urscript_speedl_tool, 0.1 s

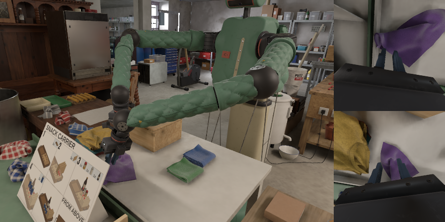R -208 494 978, -1 100 0, 97 1 -25, 41. L -221 517 783, -35 93 11, 73 20 65, 20. Camera 616, 1 35 94, 100 -2 0

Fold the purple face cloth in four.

speedl(in_tool([0.020, -0.001, 0.023, 0.03, -0.02, -0.68]), a=5) # right
rq_move(160) # right
speedl(in_tool([-0.019, 0.043, -0.028, -0.19, -0.22, 0.23]), a=5) # left
rq_move(209) # left
